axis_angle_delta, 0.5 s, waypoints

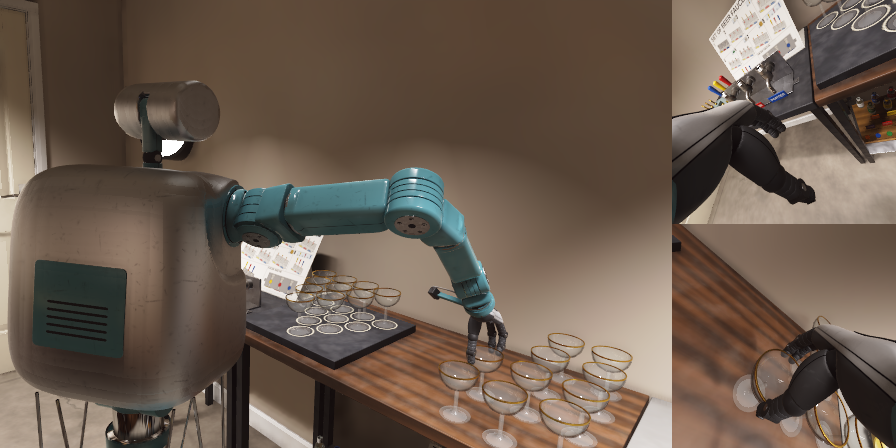R 283 -694 103, 0 0 -100, 80 -60 0, 75, tips 15 4 125, 22 93 126, 4 94 125. L 347 115 91, 0 0 -100, -100 0 0, 88, tips 15 5 124, 21 -98 125, 4 -98 125. Base. Camera -773 -573 555, 96 22 -16, 23 -97 4

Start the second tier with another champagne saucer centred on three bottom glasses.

right position: 1.2 1.8 2.3; gripper: 6.0; thumb: 0.1 2.6 -0.1; index: -0.1 -1.8 0.1; middle: 0.0 -1.1 -0.1
left position: 0.0 0.0 0.0; thumb: 0.0 0.0 0.0; index: 0.0 0.0 0.0; middle: 0.0 0.0 0.0
base: 0.0 0.0 0.0
